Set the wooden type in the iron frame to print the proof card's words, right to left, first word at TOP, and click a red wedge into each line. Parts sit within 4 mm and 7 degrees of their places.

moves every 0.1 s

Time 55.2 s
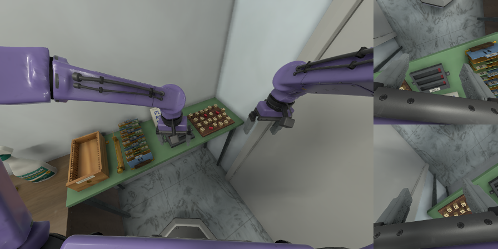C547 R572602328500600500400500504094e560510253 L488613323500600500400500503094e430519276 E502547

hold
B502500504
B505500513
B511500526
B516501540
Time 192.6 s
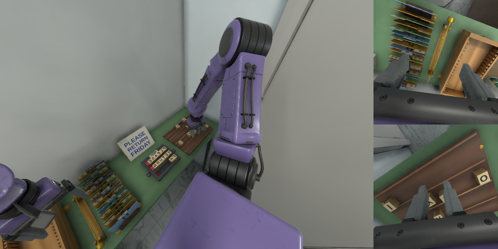C546 R513652371500600500413500451030e532526332 L414613266500600500447500415094e425520192 E442546

R533500538500555499500
R533500538500555500500
R533500538500555500500
R532502536500551500500e499515514
R529504533500545500500e500516515
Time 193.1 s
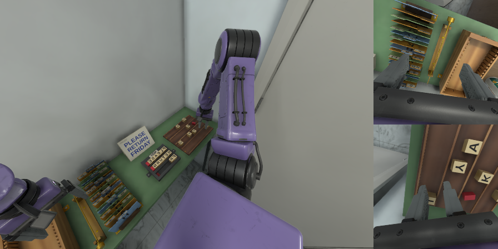C546 R528653387500600499405500532030e531531337 L414613266500600500447500415094e425520192 E442546

R523505526501535500500e500514513
R516505518501524500500e500511510
R510503510501514499500e499507506
hold
hold
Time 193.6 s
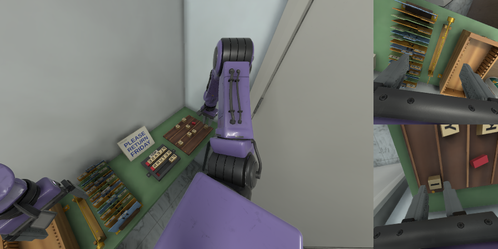C546 R535654395500600500422500563030e531535341 L414613266500600500447500415094e425520192 E442546

R500500500500500500500
hold
hold
R500505500
R500511500
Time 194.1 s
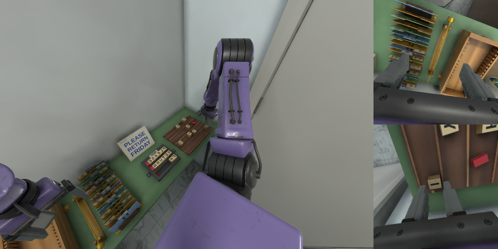C546 R535655395500600500422500563030e531535341 L414613266500600500447500415094e425520192 E442546

R500514500
R500515500
R500511500
R500508500
R499504500
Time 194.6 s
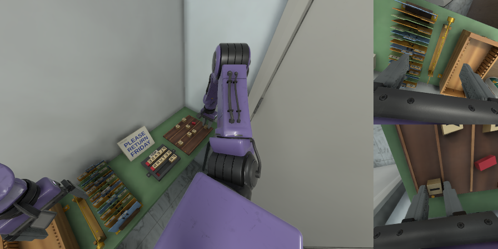C546 R535660395500600500422500563030e531538343 L414613266500600500447500415094e425520192 E442546

R499502500500500500483
hold
R500501500
hold
R500500500
R500496500
R501490500
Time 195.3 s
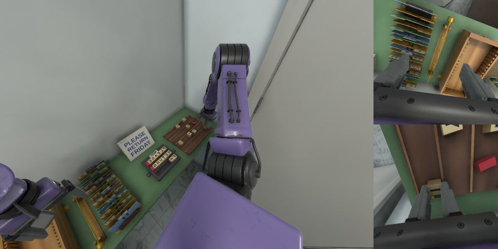C546 R534660395500600500422500563023e531539343 L414613266500600500447500415094e425520192 E442546

R500482500
R500477499
R497477495500496500500
R493481491500490500500
R485487482500479500500
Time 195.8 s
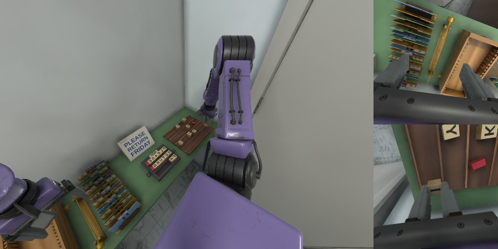C546 R534652394500600500420500560023e531533340 L414613266500600500447500415094e425520192 E442546

R477492474500469500500
R470496466500458500500
R466498461500451500500
R465499459500447500500
R465500459499445500500
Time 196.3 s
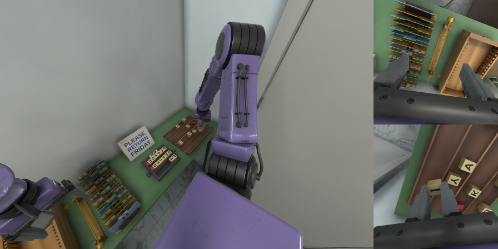C546 R521650380500600500400500500023e531527333 L414613266500600500447500415094e425520192 E442546

R465500459499444500500
R464500459499444500500e503491489
R464500458500444500500e502492490
R464500458500445500500
R464499458500445500500
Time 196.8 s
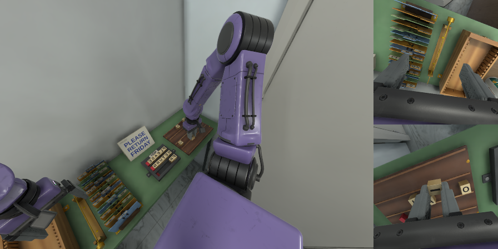C546 R507651363501600500429501430023e531523329 L414613266500600500447500415094e425520192 E442546

R464499459500445500500
R465500459500444500500
R465500459499444501500
R465500459499444500500
R464500458499445500500e493502503
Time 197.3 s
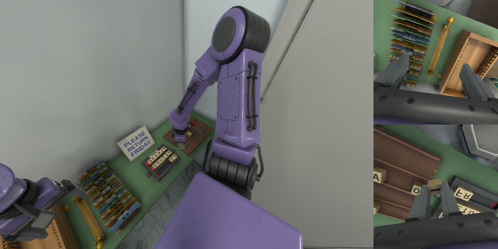C546 R492650347501600500499500400023e527522327 L414613266500600500447500415094e425520192 E442546

R464500459500445500500
R465501459500446501500
R466503461500449501500
R469506463499454501500
R475507470499465500500
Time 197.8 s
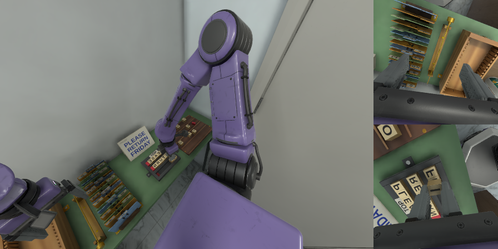C546 R480651332501600501561500421023e521523328 L414613266500600500447500415094e425520192 E442546

R482507479499476500500
R490504488500487500500
R495502495500494501500
hold
hold
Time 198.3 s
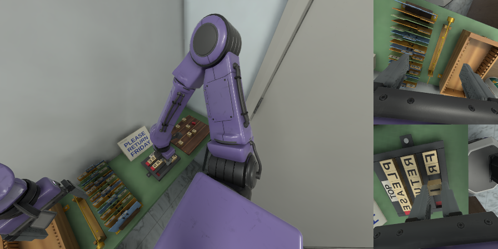C546 R475653327500600500577500436023e516525329 L414613266500600500447500415094e425520192 E442546

hold
R500505500
R500510500
R501514500
R501515500e485508504
R501515501e487508504
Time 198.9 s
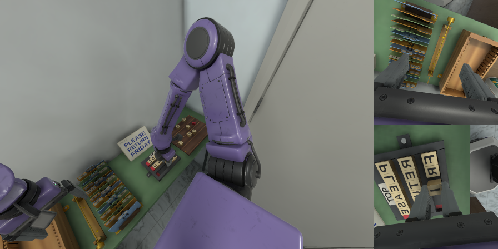C546 R475657327500600500577500436023e512526330 L414613266500600500447500415094e425520192 E442546

R502513502e489507504
R503510503e492505502
R503507504e495503502
hold
R502502502500500500510
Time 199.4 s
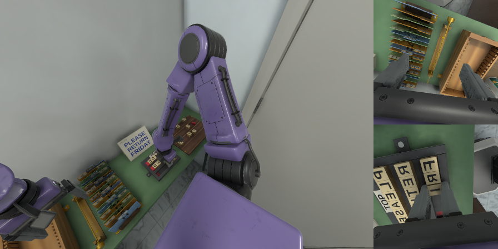C546 R476661328500600500577500436023e509528331 L414613266500600500447500415094e425520192 E442546

R501501501500500500507
hold
hold
R500499500
R500495500
R500490501
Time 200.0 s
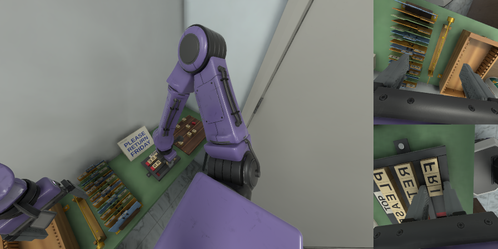C546 R476661328500600500577500436030e509528331 L414613266500600500447500415094e425520192 E442546

R502485506
R504481514
R507482529
R510484544
R513489557500499500500
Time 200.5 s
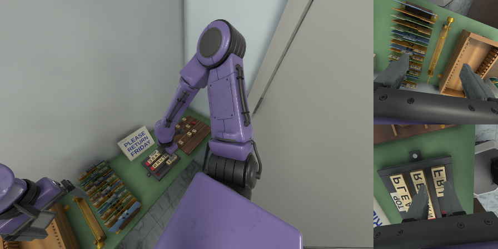C546 R478654336500600500577501436030e522528334 L414613266500600500447500415094e425520192 E442546

R516493564
R517497568e537522519
R517499569e532524518
R517500569e526526517
R517500569501499499500e521526516
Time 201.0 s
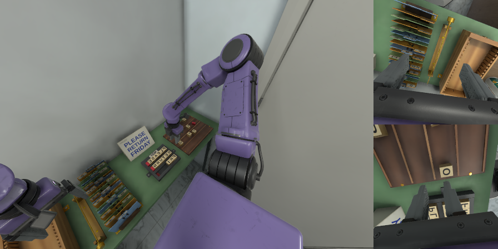C546 R484652362499600500577500437030e538536341 L414613266500600500447500415094e425520192 E442546

R516500570
R517500570
R517500570
R517500569
R515501567e501533516
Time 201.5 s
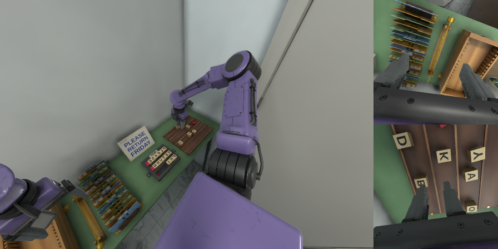C546 R490653387500600500578500437030e543547347 L414613266500600500447500415094e425520192 E442546

R514503562501499500500
R512505550
R509505535
R505504520
hold
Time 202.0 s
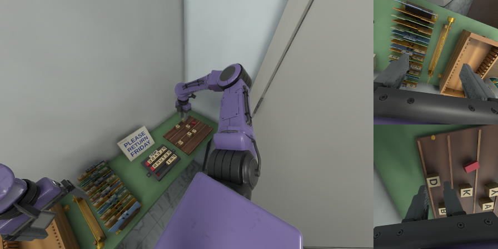C546 R495654409500600500579500438030e541558352 L414613266500600500447500415094e425520192 E442546

R500500503
hold
hold
R499505499
R499511498
R499514498
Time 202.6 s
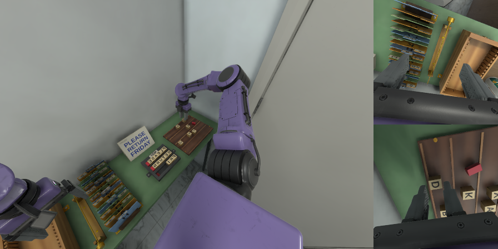C546 R495656409500600500579500438030e541558352 L414613266500600500447500415094e425520192 E442546

R500514499
R500512500
R500508500
R500505500
hold
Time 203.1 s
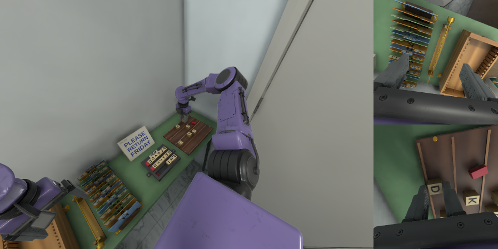C546 R495660409500600500578500438030e539560353 L414613266500600500447500415094e425520192 E442546

hold
hold
R500500500500500500483
hold
hold
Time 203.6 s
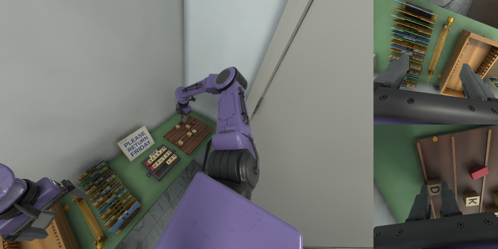C546 R495660409500600500579500438023e539560353 L414613266500600500447500415094e425520192 E442546

hold
R500499500
R500495500
R500489499
R500482499
R500477498
R499478494
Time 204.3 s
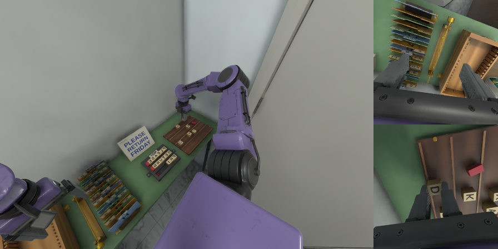C546 R495657409500600501579500438023e541558352 L414613266500600500447500415094e425520192 E442546

R496481487
R492487472
R489492459e508479489
R486496446499501500500e507477488
R485498440e503475487
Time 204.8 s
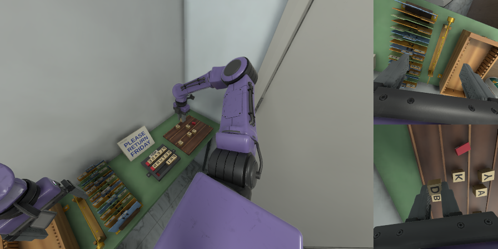C546 R493651400500600501578501438023e544550348 L414613266500600500447500415094e425520192 E442546

R484499436e498473486
R483500435e493473486
R483500435e489474486
R483500435e486475486
R483500435499501500500e483476486
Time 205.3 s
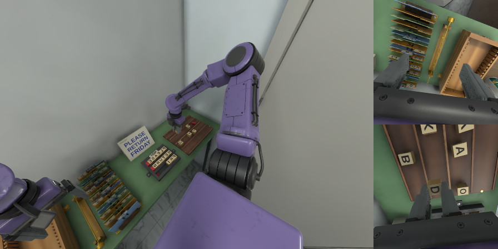C546 R485650372500600501578500437023e541539343 L414613266500600500447500415094e425520192 E442546

R483500434e479478486
R482500434e476479486
R482500435e472480485
R483500435500501500500e469481484
R483501435
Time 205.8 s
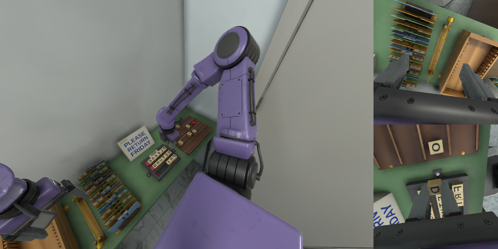C546 R478650346500600501577500436023e530530337 L414613266500600500447500415094e425520192 E442546

R484504437
R485507442
R488508454
R491507467
R494505481
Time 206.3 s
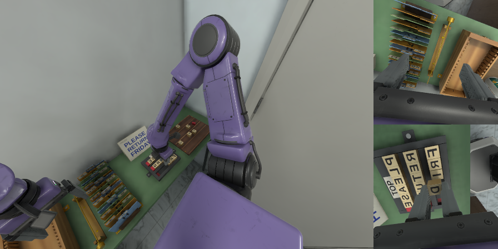C546 R473652325501600501577500436023e515525329 L414613266500600500447500415094e425520193 E442546

hold
hold
hold
hold
R499505500
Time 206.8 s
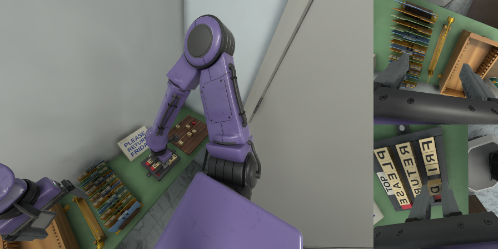C546 R472653323500600500577500436023e513525328 L414613266500600500447500415094e425520192 E442546

R500510499499500500500
R500514499
R500515500
R501514501
R502512502
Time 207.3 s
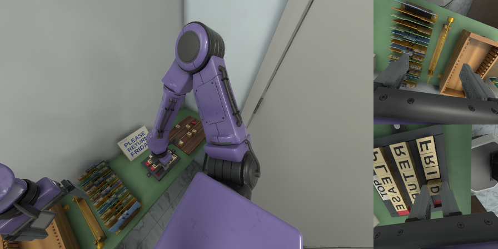C546 R472659323500600499577499436023e508527329 L414613266500600500447500415094e425520192 E442546

R503509503
R503507504
R503504504
R502502502500500500510
R501501501500500500507
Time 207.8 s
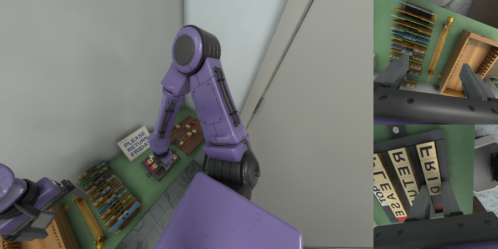C546 R473661324500600499577500436033e506529329 L414613266500600500447500415094e425520192 E442546

hold
R500500500
R500499500
R500495500
R501491501
R503485506
